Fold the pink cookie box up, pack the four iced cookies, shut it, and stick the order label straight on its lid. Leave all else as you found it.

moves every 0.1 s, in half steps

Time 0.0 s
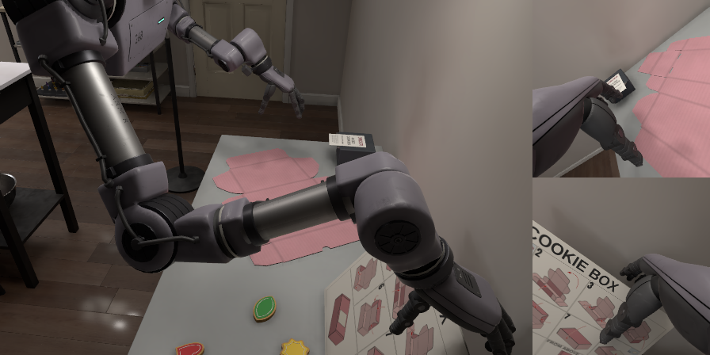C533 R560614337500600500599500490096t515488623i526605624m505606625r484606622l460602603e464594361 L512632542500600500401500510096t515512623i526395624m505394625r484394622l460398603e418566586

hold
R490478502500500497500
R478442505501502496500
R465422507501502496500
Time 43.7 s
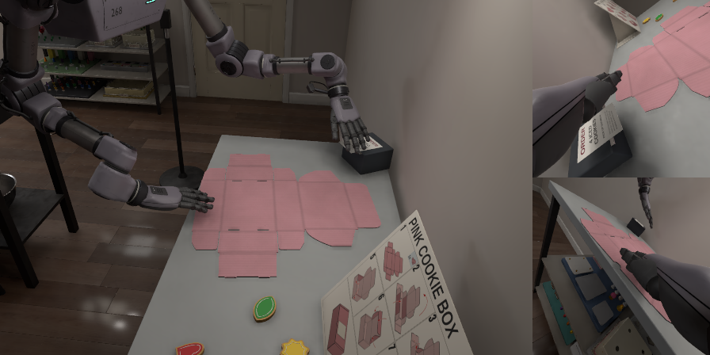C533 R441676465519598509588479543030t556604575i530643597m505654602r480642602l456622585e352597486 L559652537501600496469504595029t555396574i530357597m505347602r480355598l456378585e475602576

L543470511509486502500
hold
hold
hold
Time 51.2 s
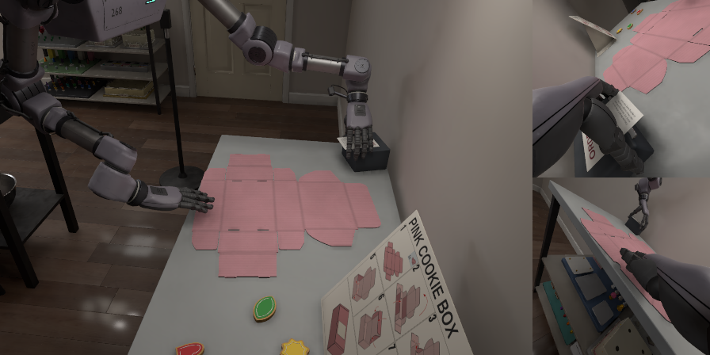C533 R441676465519598509588479543030t556604575i530643597m505654602r480642602l456622585e352597486 L568659540501600497503503600096t514520620i526393624m505386623r483387617l460395601e495589566

L504512517506492502500t501488504i500509502m500510502r500501500
L500516521507496501500t501490503r500501500l500501501
L492514525507508501500t501489504i500507502
L486514525506512502500t500492503i500508503m500515504r500500501l501504502
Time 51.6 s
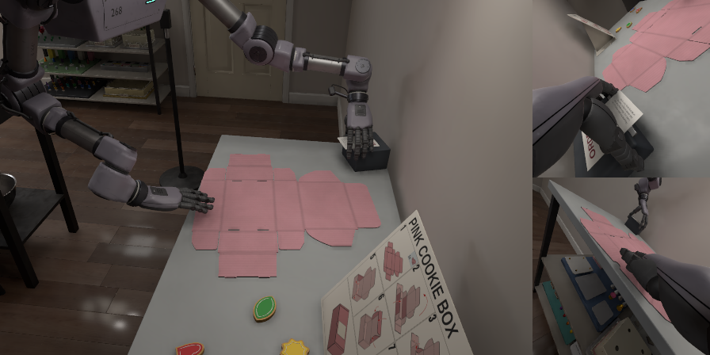C533 R442676465519598509588479543030t556604575i530643597m505654602r480642602l456622585e352597486 L568660541501600499505501600096t516517620i526393623m505385623r483386617l459394601e496588565

L487514521504508501500
Li499513504m500508502r500502501
Lt499494502i499511503m500505501r500503501
Lt500499500i499506502m500502500r500501500l500502501
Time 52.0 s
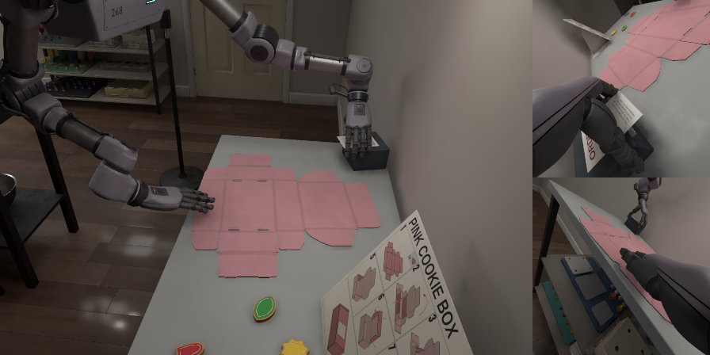C533 R442676465519598509588479543030t556604575i530643597m505654602r480642602l456622585e352597486 L568660542501600498509501600096t515519620i526393624m505390624r483387617l460396602e496588566

hold
hold
L497500503500500500500t502499501i499506502
L497500500
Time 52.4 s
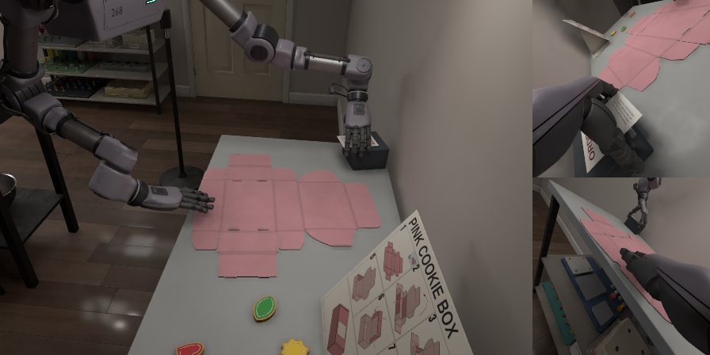C533 R442676465519598509588479543030t556604575i530643597m505654602r480642602l456622585e352597486 L568659542502600498510502599096t515519620i526393624m505390624r483387617l460396602e496588566

Lt501500501
Lt501498501l500501501
L500500500500500500500
hold
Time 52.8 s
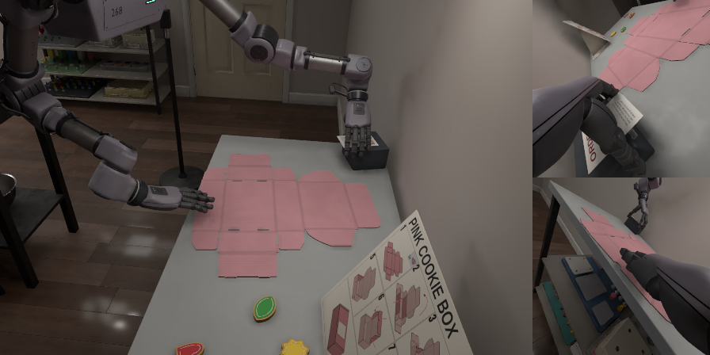C533 R441676465519598509588479543030t556604575i530643597m505654602r480642602l456622585e352597486 L568659542502600498510502599096t516521619i526395624m505391624r483387617l460397603e496588566

Lt499497501l499500500
hold
Li500503501
Lt500499500i500501500
Lt500501500i500499500m500499500
Lt500501499r500499499l500499500
Lt500501499i500499499m500498499r500498499
Lt500501499i500499499r500498499l500501500
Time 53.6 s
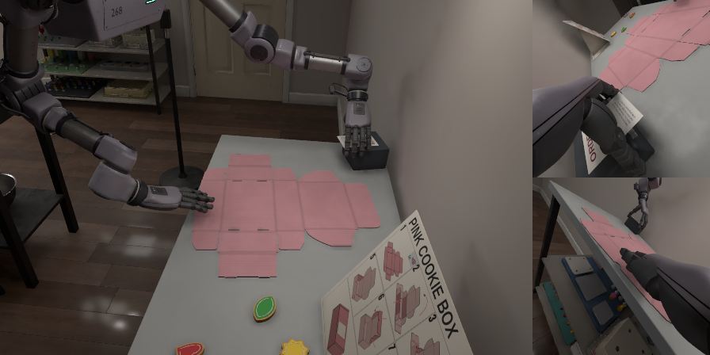C533 R441676465519598509588479543030t556604575i530643597m505654602r480642602l456622585e352597486 L568659542502600498510502599096t516522619i526392623m505390624r483386617l460397602e496588566

Lt500503497i500496497m500496497r500496498l500499499
Lt500505497i501493495m500491494r499493495l497488491
L499502502t499507497i501490494m500489492r499492494l497487490
Lt499509493i501489492m500489491r499493494l497487489
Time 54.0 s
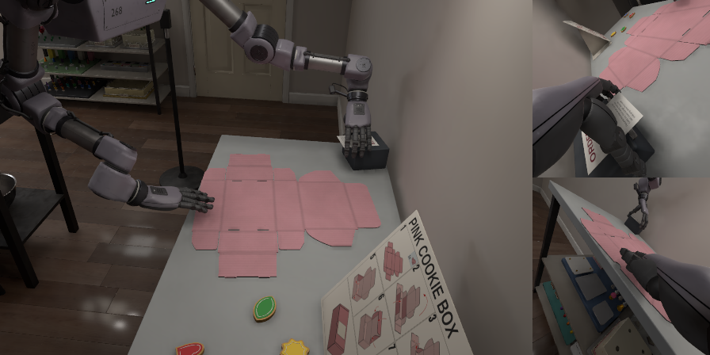C533 R441676465519598509588479543030t556604575i530643597m505654602r480642602l456622585e352597486 L568659542502600498510502599096t516524617i527385619m505382618r482379612l458389597e496588566

Lt499510492i501488491m500490492r499491493l498491491
Lt500506494i501491492m500493494r499492493
Lt500504496r499493494l499495495
Lr500497497l499497496
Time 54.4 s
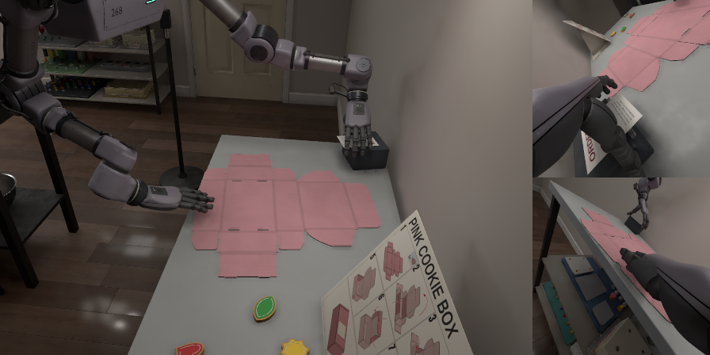C533 R441676465519598509588479543030t556604575i530643597m505654602r480642602l456622585e352597486 L568659542502600498510502599096t515535609i528373609m505372610r481369604l457381590e496588566

Lt500501499i500499500r500500501l499497496
Lt500499500r500502502
L500496500502500501500r500503502
L496482505505498504500r500502502
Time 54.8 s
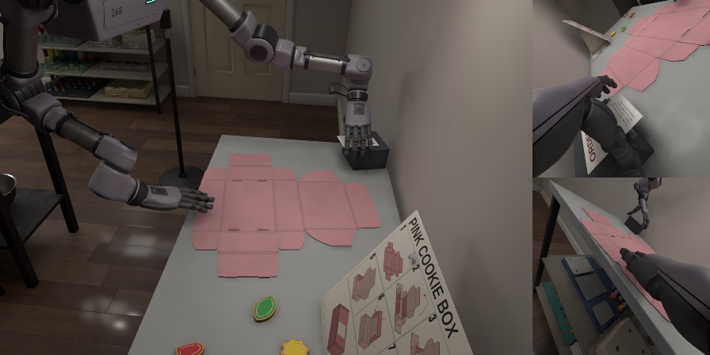C533 R441676465519598509588479543030t556604575i530643597m505654602r480642602l456622585e352597486 L568658542501600499510501600096t515534609i528372609m505372609r481371605l456381589e496588566

L495466509505498504500
L496456507
L497450503
L500468500
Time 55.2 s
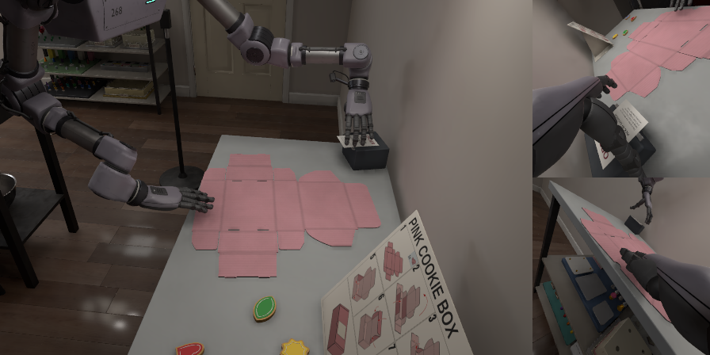C533 R441676465519598509588479543030t556604575i530643597m505654602r480642602l456622585e352597486 L567649543500600501509500600096t516534609i528372609m505371609r482371606l456381589e493590570

hold
L500500500
hold
L497500497t500498501i500502502m500501501r500503502l501502503
L481494489501502498500t499496505i499506505m500505504r501507505l501505505
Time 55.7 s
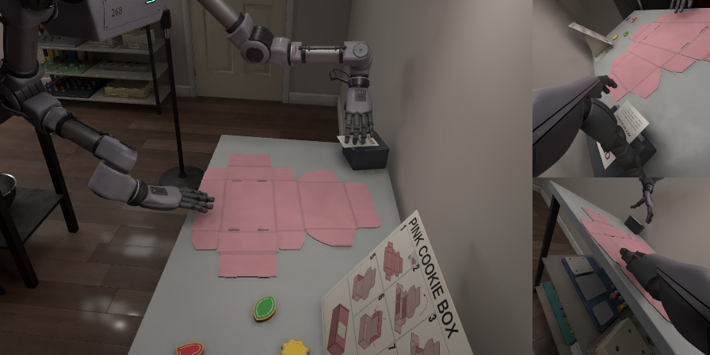C533 R441676465519598509588479543030t556604575i530643597m505654602r480642602l456622585e352597486 L567648543500600500509500600096t516534609i528372609m505372609r482371606l456381589e493590570

L463490479501506498500t499492507i499509507m500508507r501510507l502508507
L450498476502508501500t500489507i499511508m500510508r501511508l502509508
L448506474500508503500t500488506i499511507m500511508r501511508l502510508
L451516477497508503500i499511507m500511507r501511507l502510507
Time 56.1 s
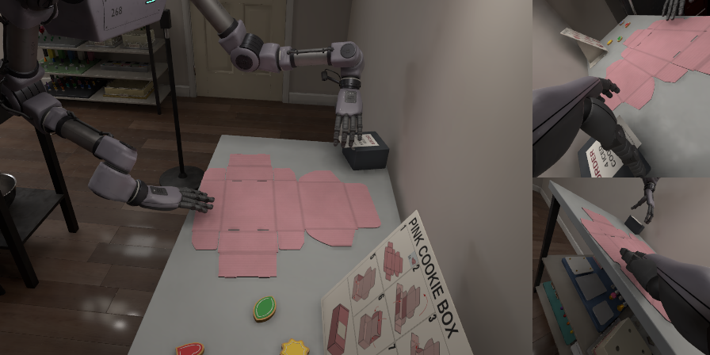C533 R441676465519598509588479543030t556604575i530643597m505654602r480642602l456622585e352597486 L557648538500600502514499599096t515522618i527385618m505383619r483384616l459392599e485597571

L457526479495508503500i499511506m500511506r501511506l502509506
L463538479492508503500t500498501i499511505m500511504r501511503l502508505
L470546477490508502500t500497502i499511503m500511503r501511501l502508504
L475560476492510501500t500495502i499509501m500510501r501510500l502508504
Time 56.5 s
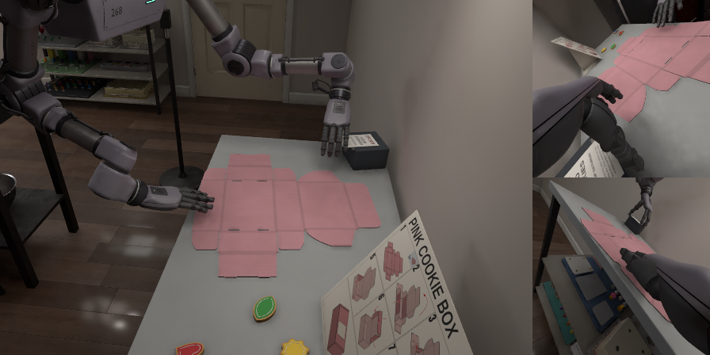C533 R441676465519598509588479543030t556604575i530643597m505654602r480642602l456622585e352597486 L549656533498600496520504598096t515517621i526398625m505397625r484399621l461403606e479601570

L481568479492510501500t500494502i499508500m500510500r501510500l501507503
L490544487494506500500t500493502m500510500r501506500l501503501
L498512496t500492502i499506500m500505500r500505500l500502501
Lt500490501m500504500
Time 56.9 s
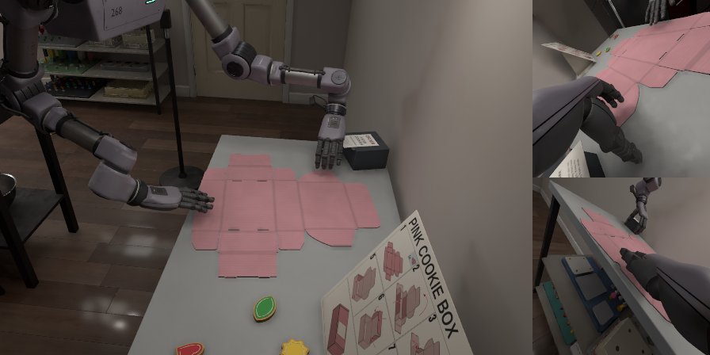C533 R441676465519598509588479543030t556604575i530643597m505654602r480642602l456622585e352597486 L546665530497600492525508596085t515508624i525407625m505408625r485408621l463411609e480601566

Ll500499500
Lt500495500
Lt500495500
Lt500495501i500503500m500501500
L500500503t500498500i500500501m500500501
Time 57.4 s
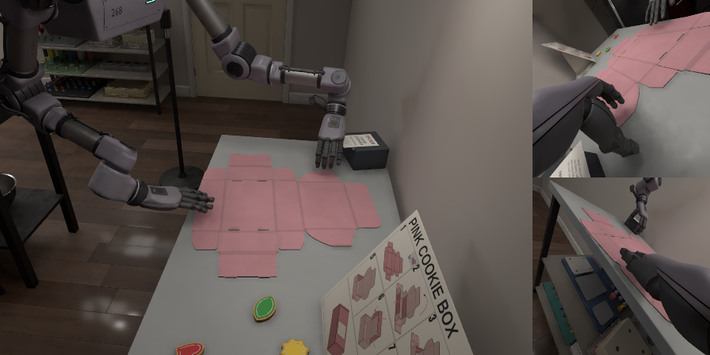C533 R441676465519598509588479543030t556604575i530643597m505654602r480642602l456622585e352597486 L546665530497600492525508597072t515498625i524411625m505410625r485410621l463411609e480601566

Lt500499500i500499500m500499500
hold
hold
hold
Lm500501500 B498498504
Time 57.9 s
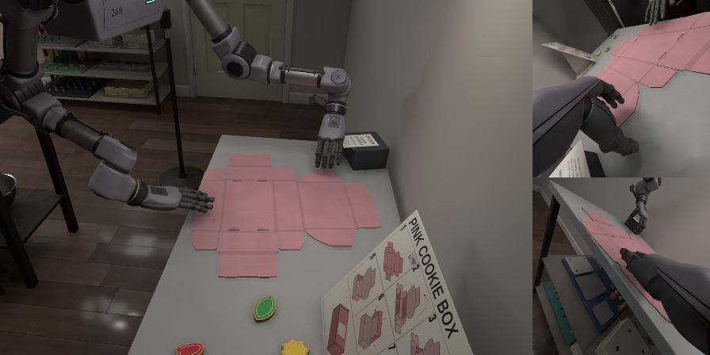C533 R441676465519598509588479543030t556604575i530643597m505654602r480642602l456622585e352597486 L546665530497600492525508597072t516497625i524410625m505409625r485410621l463411609e480601566

B491490516
B481480533
B473470548
B467462560
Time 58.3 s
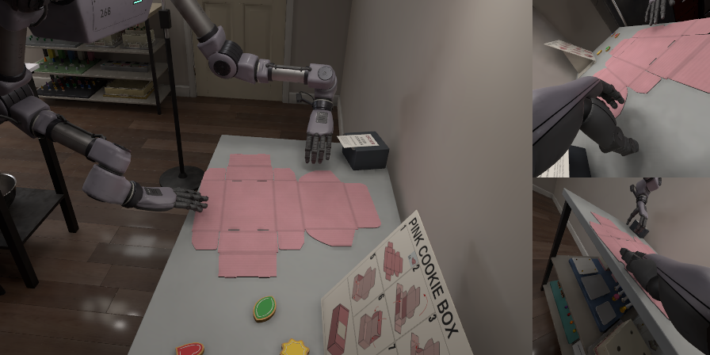C533 R436676464518598511584479550030t556604575i530643597m505654602r480642602l456622585e345597477 L535665538498600492516508598072t516497625i524410625m505410625r485410621l463411609e465601568

B465458565
B465459565
B468462560
B472468551
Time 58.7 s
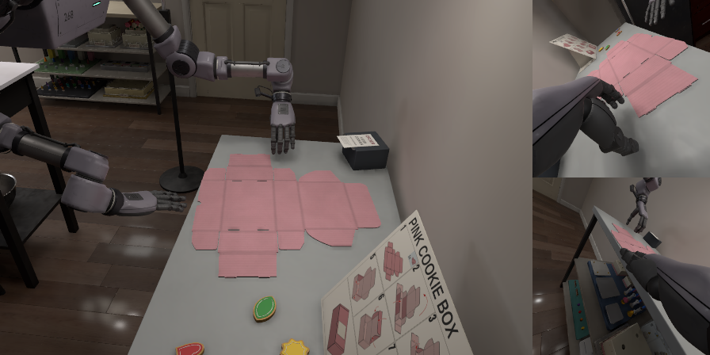C533 R425676460516598513574479564030t556604575i530643597m505654602r480642602l456622585e332597455 L510665550499600492499508600072t516497625i524410625m505410625r485410621l463411609e432601567

B480478536
B490489519
hold
hold
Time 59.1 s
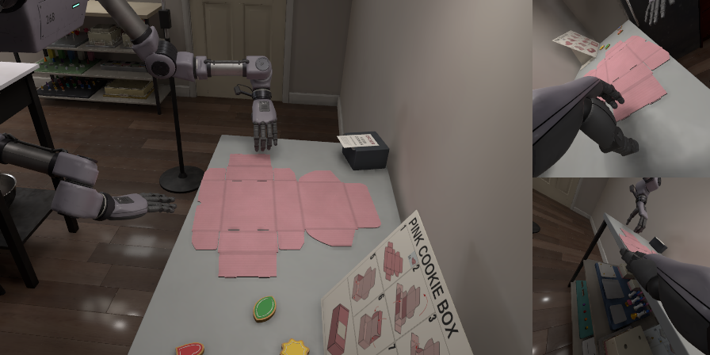C533 R420676457514598515568479571030t556604575i530643597m505654602r480642602l456622585e329597446 L495665554500600492489508599072t516497625i524410625m505410625r485410621l463411609e420601565

hold
hold
hold
hold
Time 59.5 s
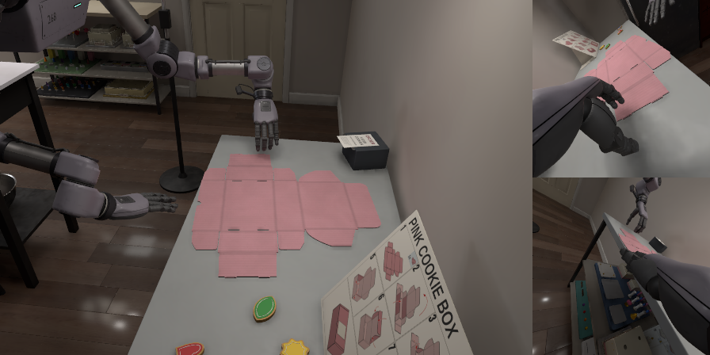C533 R420676457514598515568479571030t556604575i530643597m505654602r480642602l456622585e329597446 L496665555500600492490508599072t516497625i524410625m505410625r485410621l463411609e421601566

R496482480
R493464462
R491456455
R493458465
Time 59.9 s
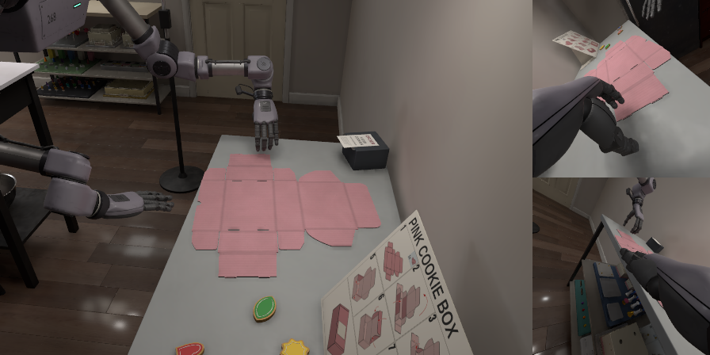C533 R419669451514598515568479571030t556604575i530643597m505654602r480642602l456622585e325595438 L496665554500600492490508599072t516497625i524410625m505410625r485410621l463411609e421601566

R496474480
hold
R500500500
hold
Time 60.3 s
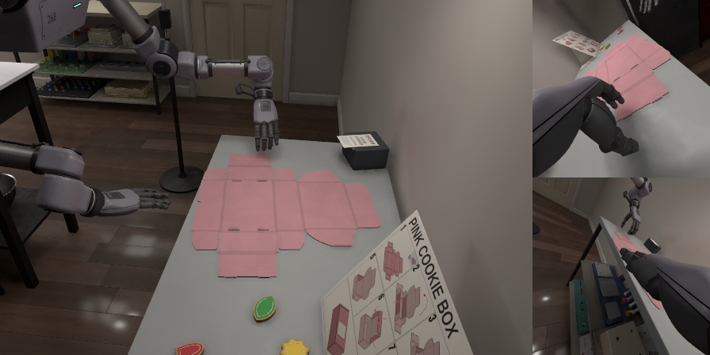C533 R418666448514598515568479571030t556604575i530643597m505654602r480642602l456622585e323594434 L496665555500600492490508599072t516497625i524410625m505410625r485410621l463411609e421601566

hold
Lt499501500i500498500m500505499r500501500
Lt499506500i500494501m500522491r501516497l501507502
Lt500511500i501491501m500542470r503542479l506531498
Lt500513499i501488499m500538456r503545459l510551477
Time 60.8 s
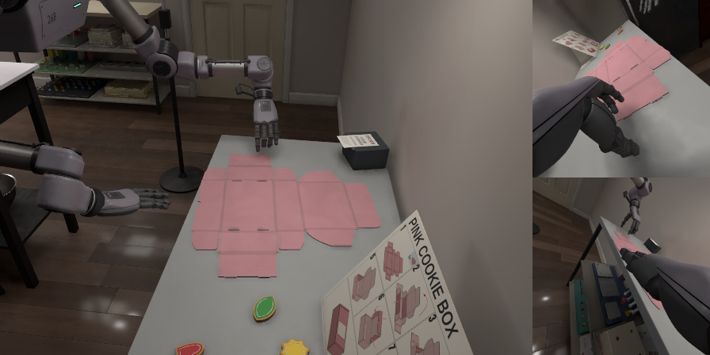C533 R418666448514598515568479571030t556604575i530643597m505654602r480642602l456622585e323594434 L496665555500600492490508599069t515503625i525403626m505435614r487430616l466423612e421601566

Lt501509498m500521464r502530451l508541455
Lt500505499m500506482l503519456
Lm500502493l500500474
Lm500500495r500500496l499498490
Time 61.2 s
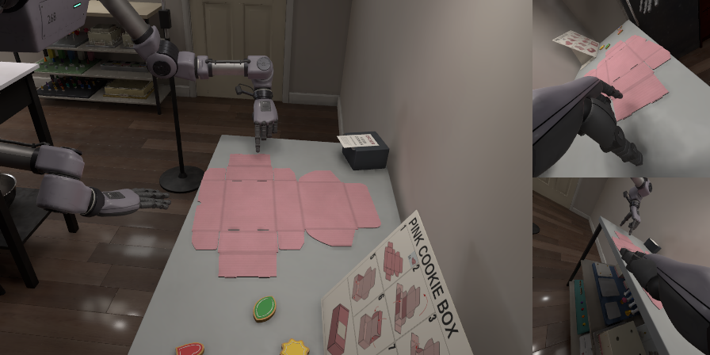C533 R418666448514598515568479571030t556604575i530643597m505654602r480642602l456622585e323594434 L496665555500600492490508599071t515512623i526395625m505457578r489460568l473464563e421601566

Lr500500498
Rt510493504i499496505m500495505
Rt522468520i498484515m500453524r502478514l501494506
Rt514438538i497474521m500407508r507429516l509459519
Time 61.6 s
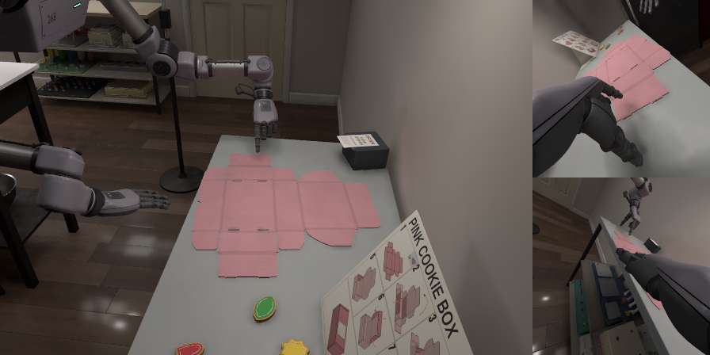C533 R418666448514598515568479571030t567595580i530637604m505642614r481638605l456620587e323594434 L496665555500600492490508599071t515512623i526395625m505456574r489460566l473462560e421601566

Rt480415545i497468521m500402468r508403483l516424501
Rt442414530m500441448r506428452l514429471
Rt449447513i499487506r502470450l508459460
Rt470470499
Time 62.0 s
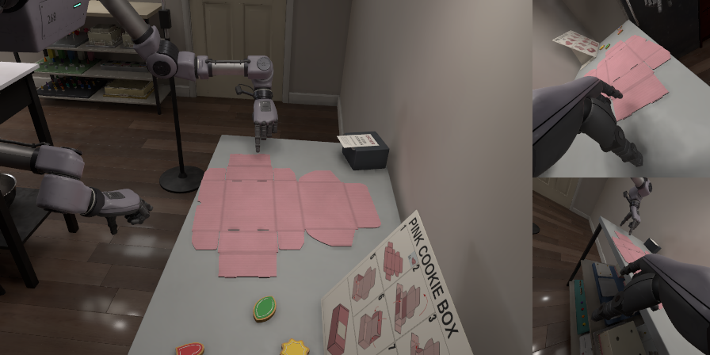C533 R418666448514598515568479571061t528499626i526606624m505544577r489541574l473539571e323594434 L496665555500600492490508599071t515512623i526395625m505456574r489460566l473462560e421601566

Rt487489497r500500493
Rr500500498l500500495
hold
R507500498500498500500t498502500i499496501 Lt500493502i500502501
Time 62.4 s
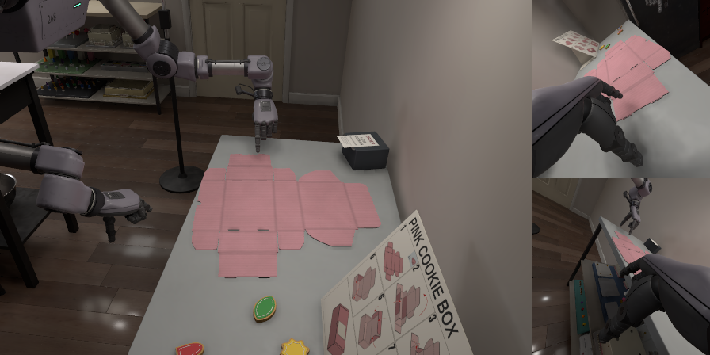C533 R418666448514598515568479571071t516488623i526605625m505544575r489540566l473537561e323594434 L496665555500600492490508599071t515512623i526395625m505456574r489460566l473462560e421601566

R539506486500486500500t499506501i499492501l500500499 L497502495t500490501i500505501
R575510474500472500500t500509501i499490501 L492504491498502499500t500488501i499508501
R595512463497468500500t500510501i499490500 L493504486497504500500t500489498i499509500
R595512463496468502500t500510499i499490496 L493502489t500489493i499510500
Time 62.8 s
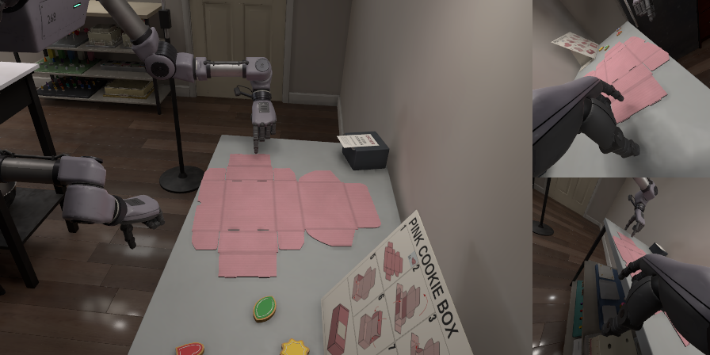C533 R432668444512598516555480581056t515497624i525593626m505544575r489540566l473537560e338603423 L494666553500600491491509599054t515499624i525404626m505456574r489460566l473462560e420602565

R591512465496470502500t500511494i499490492 L491504489497502500500t500489489i499510495
R589508463496470502500t500511489i499490487 L489504488t500490486i499510491
R587506464495472503500t500510486i500494491 L491504489498502499500t500496493i499510487
R591502462495472503500t500503493i500496493 L491504489498504499500t500497495i500503493
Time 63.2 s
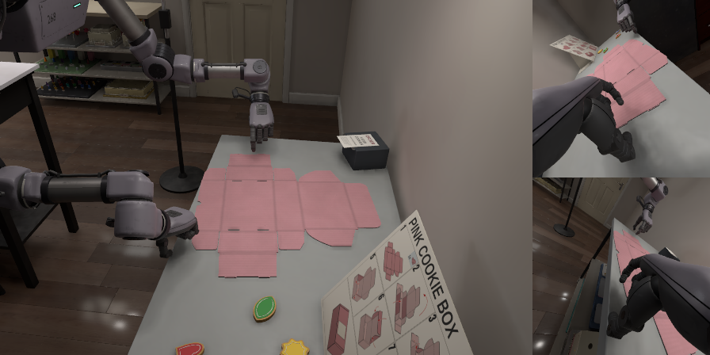C533 R451670436506599515536484592034t516512614i524580614m505544575r489540566l473537560e364610414 L492666550500599490493510599033t515486610i524419617m505456574r489460566l473462560e418603564

R591500462496472502500t500504494i500497496 L491504489497504500500t500498498i500503493
R589498460497474500500t500504500i500495498m500500499r500500499l500500499 L489504488t500498499i500501500
R588496459497476500500t500501499i500499499r500499500 L489504488497502500500t500495499i499505500m500500498r500500498l500500498
R586496458497476500500t500503499i500498499 L489504488t500501500i500501500m500501500r500499500l500500499
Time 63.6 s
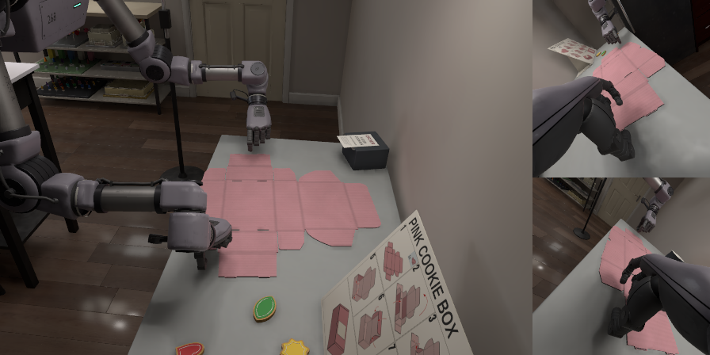C533 R468670428503599514519486597028t516516610i524576610m505544574r489540566l473537559e392610411 L491667548500599488494512599030t516484609i524421612m505456574r489460566l473462560e416604563

R586494458497478500500t500500498i500502499 L491504489497502500500t500497499i500505496m500500499r500500499
R585494457499478502500l500500501 L491504489497502500500t500502500i500499497m500500501r500500501l500500501
R570492465500482500500 L493502489498502499500
R551492475500486500500t500499500 L494502492498502499500
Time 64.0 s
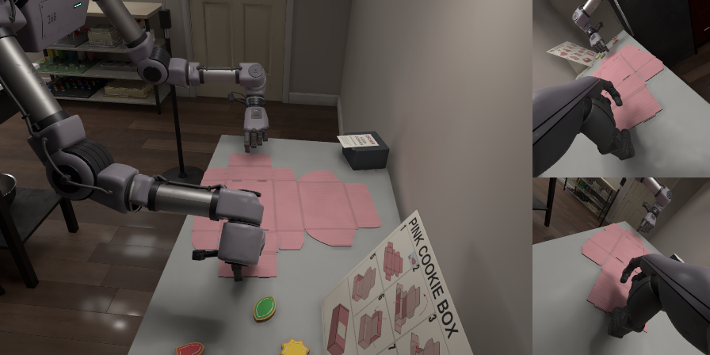C533 R489668419500599514500486599029t516516608i524577609m505544574r489540566l473537560e419600410 L489668545501599487496513599028t516483608i524424610m505456574r489460566l473462559e414605562

R525496487
hold
hold
hold
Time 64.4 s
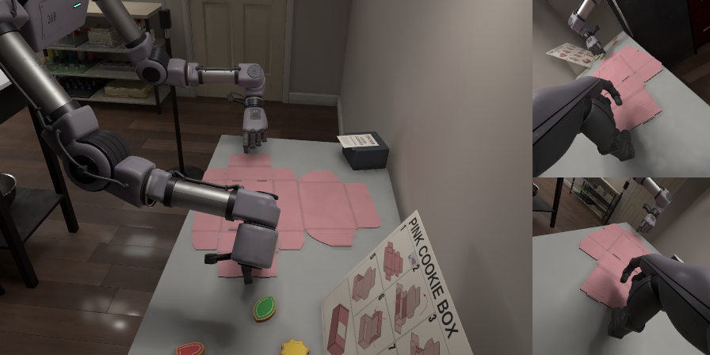C533 R492668417499599514497486599030t516516609i524577609m505544574r489540566l473537560e425596410 L488668545501599486497514599029t515484609i524423610m505456574r489460566l473462559e414605562

hold
hold
R499520504 L498508499
R500536506 L498518496
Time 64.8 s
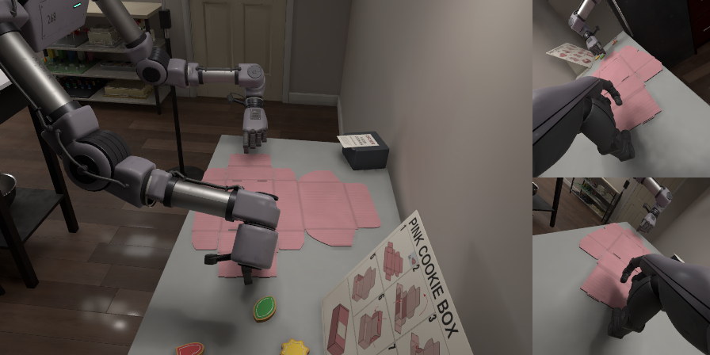C533 R492670417499599514497486599030t516516609i524577609m505544574r489540566l473537560e426596410 L488669545501599486497514599029t515484609i524423610m505456574r489460566l473462559e414605562

R500526506 L500522494
L501520496
L500512497
hold
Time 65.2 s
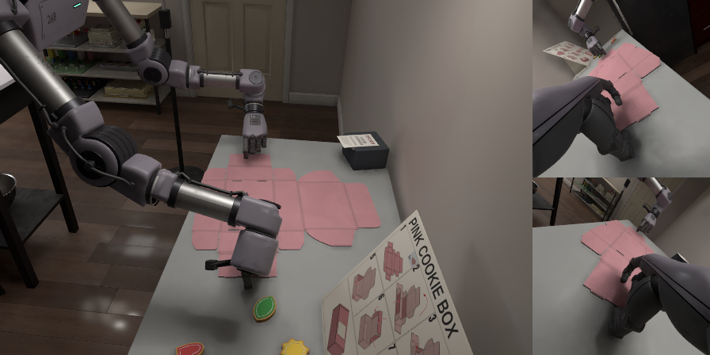C533 R492673418499599514497486599030t516516609i524577609m505544574r489540566l473537560e428595411 L488673544500599486497514599029t515484609i524423610m505456574r489460566l473462559e415605561

L501500498
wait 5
R502500501
hold
hold
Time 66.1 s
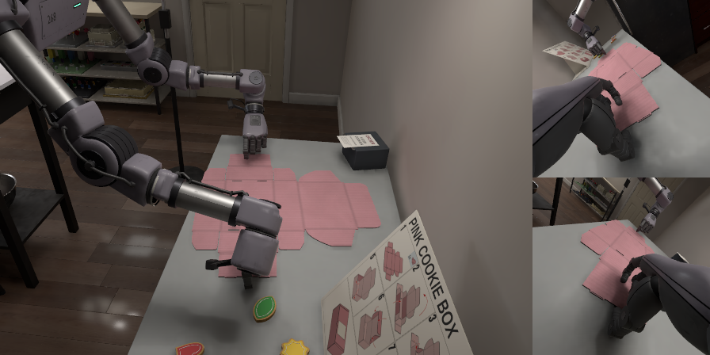C533 R492673418499599514497486599030t516516609i524577609m505544574r489540566l473537560e428594411 L488673544501599486497514599029t515484609i524423610m505456574r489460566l473462559e415605560

hold
L500502500
R500504500 L502504501
R500506500 L501506498
R500506500 L501506498
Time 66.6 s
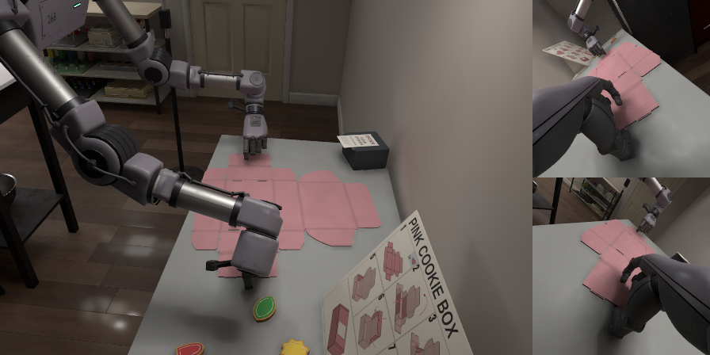C533 R492674418500599514497486599030t516516608i524577609m505544574r489540566l473537560e429594412 L488674544501599486497514599029t516484608i524423610m505456574r489460566l473462559e416605560

R498506499 L500508500
R500500500 L500500500
hold
hold
hold
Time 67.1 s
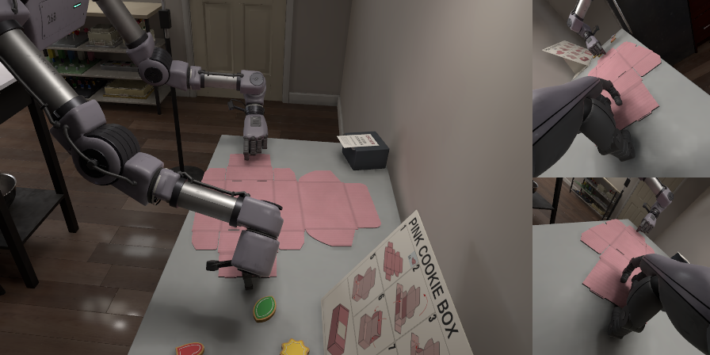C533 R492674418500599514497486599029t516516608i524577609m505544574r489540566l473537560e429594412 L488674544501599486497514599029t516484608i524423610m505456574r489460566l473462559e416605560

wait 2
R497502503 L498502496
R496502507500498500500 L498504493
R497502513 L498504487499502502500
R497500516 L497500485t499500500
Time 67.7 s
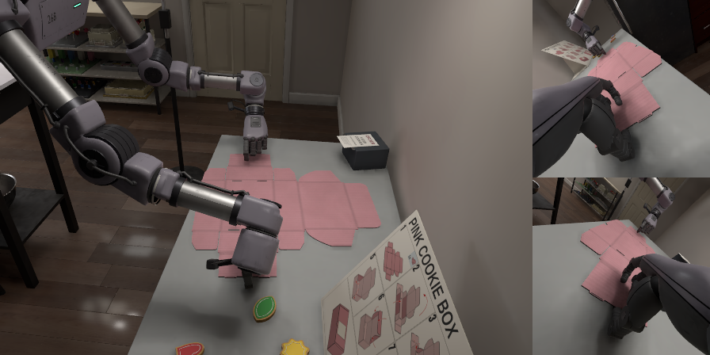C533 R492674420499599514497486599030t516516608i524577609m505544574r489540566l473537560e428595412 L488674542500599486497514599029t516484608i524423610m505456574r489460566l473462559e416605559

R498488511 L499488486
R498472509 L498472490
R501464511t499501499 L500464487
R501464517 L500464484
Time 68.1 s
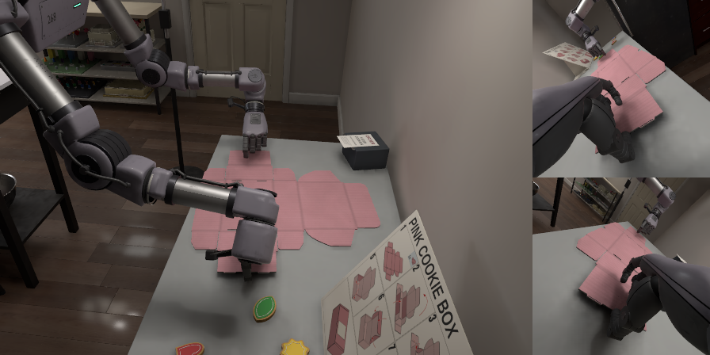C533 R491669421499599513497487599032t516514609i524577609m505544574r489540566l473537560e424598413 L488669540500599486497514599032t515486609i524423610m505456574r489460566l473462559e414606559

R500468521t499503498 L500468479
R499470526503500500500 L501470474t500497499
R500472531t500504498 L502472470t501496499
R500478534t500504499 L500476466t500496498
